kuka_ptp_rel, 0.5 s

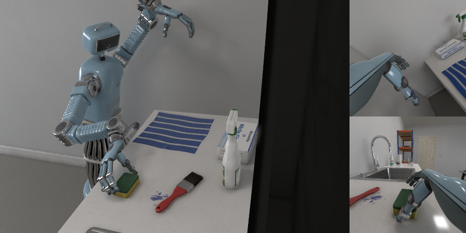R joints 21 74 10 90 8 -78 109, 556 -695 42, 63 -22 -75, -8 -97 21, 108, tips 16 23 126, 25 155 127, 7 155 127, -11 156 122, -28 156 103. L joints 146 45 -71 70 86 -98 56, 563 -12 383, 0 0 -100, -100 0 0, 108, tips 16 -23 126, 25 -155 127, 6 -155 127, -11 -156 122, -28 -156 103. Torso joints 252. Camera 1051 -1419 758, -32 81 -49, 94 32 -8

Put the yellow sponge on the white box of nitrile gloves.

R: PTP_REL {A1 -0.74, A2 -1.91, A3 -0.79, A4 -0.67, A5 -2.01, A6 1.56, A7 1.21}
L: PTP_REL {A1 -0.01, A2 -0.22, A3 -0.07, A4 -0.30, A5 -0.06, A6 0.05, A7 -0.11}
